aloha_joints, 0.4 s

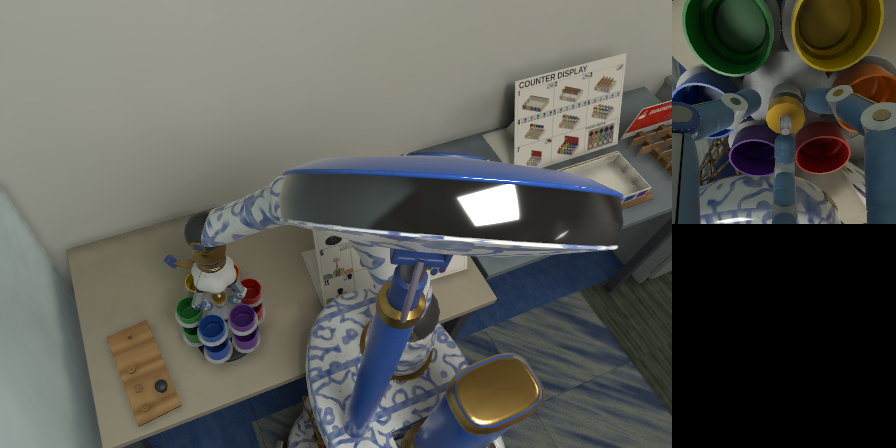R joints -52 19 1 115 -1 46 118, 300 324 197, 0 0 -100, 44 -90 0, 40, tips 0 -28 146, 24 13 147, -23 15 147. Torso joints 582. Base. Camera -292 381 1298, 51 -28 -82, -39 -92 7
[-0.913, 0.338, 0.022, 2.003, -0.010, 0.803, 2.055, 0.28, 0.000, -0.028, 0.146, 0.024, 0.013, 0.147, -0.023, 0.015, 0.147, 0.582, 0.000, 0.000, 0.000]

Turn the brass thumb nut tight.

[-0.899, 0.339, 0.038, 2.002, -0.017, 0.803, 1.972, 0.26, 0.000, -0.026, 0.146, 0.023, 0.012, 0.146, -0.021, 0.012, 0.147, 0.582, 0.000, 0.000, 0.000]
